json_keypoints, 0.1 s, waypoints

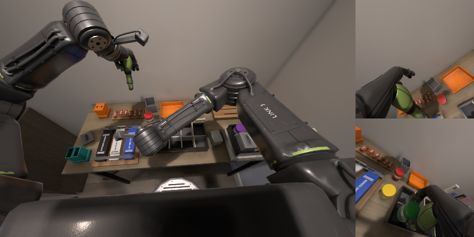R 334 60 130, 0 -2 -100, 99 -16 1, 43, tips 14 15 125, 24 73 125, 6 73 125, -10 43 56, -22 42 51. L 502 148 326, 0 0 -100, -100 0 0, 96, tips 15 12 123, 23 -106 124, 6 -106 125, -10 -40 67, -21 -39 59. Base. Head -3 56. Camera 95 -2 620, 56 -3 -83, -6 -100 0
{"right": {"points": [333.5, 63.1, 249.7, 302.5, 65.2, 129.5, 365.0, 55.2, 129.9], "thumb": [14.0, 14.9, 124.7], "index": [23.6, 72.9, 125.2], "middle": [6.4, 73.4, 125.5], "ring": [-10.0, 43.1, 55.6], "little": [-21.8, 41.6, 51.1]}, "left": {"points": [502.5, 148.4, 446.1, 444.2, 148.3, 326.3, 560.2, 148.4, 326.0], "thumb": [15.1, 12.3, 123.0], "index": [23.2, -105.6, 124.3], "middle": [6.1, -106.2, 125.3], "ring": [-9.9, -39.7, 66.7], "little": [-21.4, -38.7, 59.5]}, "base": [0.0, 0.0, 0.000], "head": [-0.060, 0.973]}

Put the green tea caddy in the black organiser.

{"right": {"points": [333.6, 62.9, 243.7, 310.1, 63.9, 123.6, 357.7, 56.1, 123.9], "thumb": [14.3, 33.9, 121.7], "index": [22.6, 65.2, 124.0], "middle": [6.2, 62.7, 122.3], "ring": [-10.1, 43.4, 55.4], "little": [-20.7, 39.8, 52.7]}, "left": {"points": [501.9, 149.0, 446.3, 443.7, 149.0, 326.4, 559.7, 149.0, 326.2], "thumb": [15.1, 12.0, 123.1], "index": [22.6, -105.7, 124.2], "middle": [6.2, -106.2, 125.3], "ring": [-10.0, -39.8, 67.9], "little": [-20.9, -39.0, 59.4]}, "base": [-0.3, -0.2, 0.000], "head": [-0.061, 0.961]}
